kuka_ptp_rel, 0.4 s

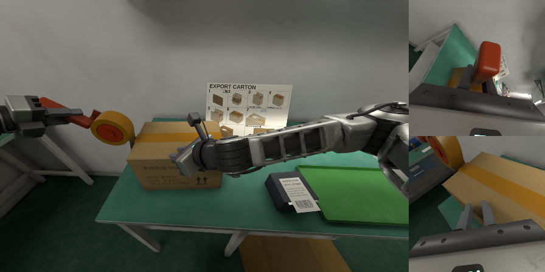R joints 83 26 -99 126 -152 53 68, 393 83 209, 50 65 -57, 79 -61 1, 23. L joints 124 99 -124 107 -57 35 15, 475 396 291, 77 -48 -42, 2 -64 76, 22. Torso joints 425. Base. Head 0 42. Camera 121 1 525, 74 0 -67, 0 -100 0

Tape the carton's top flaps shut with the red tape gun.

R: PTP_REL {A1 0.02, A2 -0.06, A3 0.00, A4 -0.05, A5 0.05, A6 0.00, A7 -0.01}
R: GRIP(22.4)
L: PTP_REL {A1 -2.52, A2 -4.09, A3 9.44, A4 9.06, A5 -25.75, A6 5.02, A7 22.43}
L: GRIP(0.0)
